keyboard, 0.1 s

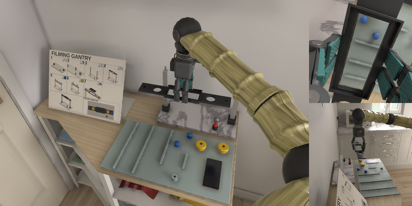R 84 515 643, -1 100 -1, -32 -1 -95, 66. Camera 765, -3 66 75, 100 5 0

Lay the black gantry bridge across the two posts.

> d13 r13 w12 x10
